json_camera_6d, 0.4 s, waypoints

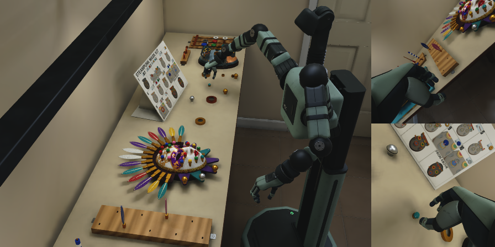R 143 -276 2384, 2 80 59, -99 -8 15, 19, tips 13 17 105, 13 61 105, 5 37 62, -8 34 55. L 265 248 1363, 2 81 59, 100 3 -7, 27, tips 13 -20 104, 18 -58 105, 3 -59 105, -10 -59 102. Base. Camera 1249, -1 -81 -59
{"right": {"position": [0.143, -0.276, 2.384], "rotation": [-0.168, 0.588, -0.791, -0.986, -0.082, 0.148], "gripper": 0.019, "thumb": [0.013, 0.017, 0.105], "index": [0.013, 0.061, 0.105], "middle": [0.005, 0.037, 0.062], "ring": [-0.008, 0.034, 0.055]}, "left": {"position": [0.265, 0.248, 1.363], "rotation": [0.071, -0.585, 0.808, 0.997, 0.029, -0.066], "gripper": 0.027, "thumb": [0.013, -0.020, 0.104], "index": [0.018, -0.058, 0.105], "middle": [0.003, -0.059, 0.105], "ring": [-0.010, -0.059, 0.102]}, "base": [0.000, 0.000, 0.000]}

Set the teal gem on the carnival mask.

{"right": {"position": [0.144, -0.269, 2.396], "rotation": [-0.174, 0.592, -0.787, -0.985, -0.093, 0.148], "gripper": 0.019, "thumb": [0.013, 0.017, 0.105], "index": [0.012, 0.061, 0.106], "middle": [0.005, 0.037, 0.062], "ring": [-0.008, 0.034, 0.056]}, "left": {"position": [0.265, 0.248, 1.363], "rotation": [0.071, -0.587, 0.807, 0.997, 0.029, -0.066], "gripper": 0.026, "thumb": [0.013, -0.019, 0.104], "index": [0.018, -0.059, 0.105], "middle": [0.003, -0.059, 0.105], "ring": [-0.010, -0.059, 0.103]}, "base": [0.000, 0.000, 0.000]}
